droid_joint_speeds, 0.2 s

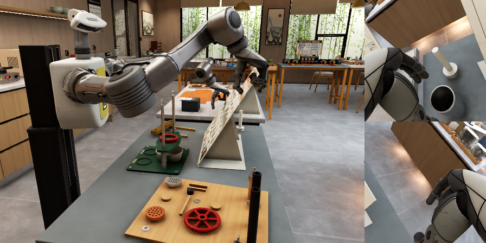R joints 63 79 -32 106 81 -83 31, 657 -395 332, 0 1 -100, 98 18 0, 36, tips 13 15 126, 16 86 128, 7 47 80, -11 44 71. L joints 80 59 -73 84 -112 61 -131, 737 215 128, -1 0 -100, -100 -1 1, 74, tips 11 -6 134, 26 -96 135, 6 -96 135, -11 -43 71. Torso joints 600. Base. Camera 323 -1226 492, 12 95 -29, 99 -13 -1

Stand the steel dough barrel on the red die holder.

[0.00, -0.01, 0.00, -0.01, 0.00, 0.00, 0.00, 0.65, 0.000, 0.000, 0.000, 0.000, 0.000, 0.000, 0.000, 0.000, 0.000, 0.000, 0.000, 0.000, -0.01, -0.01, 0.00, -0.03, 0.02, -0.01, -0.03, 0.28, 0.000, 0.000, 0.000, 0.000, 0.000, 0.000, 0.000, 0.000, 0.000, 0.000, 0.000, 0.000, 0.000, 0.000, 0.000, 0.00]
